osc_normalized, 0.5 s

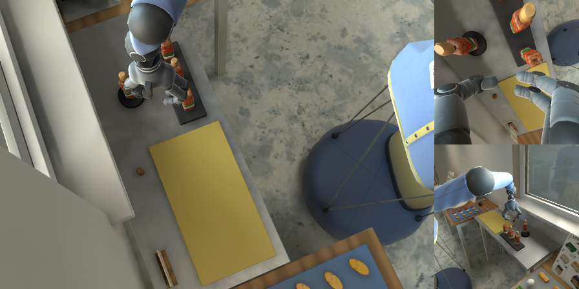R 795 -170 155, -1 7 -100, -96 27 3, 31, tips 0 -28 159, 15 26 160, -15 25 160. Base. Camera 717 325 1342, -4 -28 -96, -99 15 0

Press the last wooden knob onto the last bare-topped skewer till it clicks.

[0.178, 0.337, -0.174, 0.063, -0.078, -0.538, 0.60, 0.000, 0.000, 0.000, 0.000, 0.000, 0.000, 0.000, 0.000, 0.000, 0.000, 0.000, 0.000]
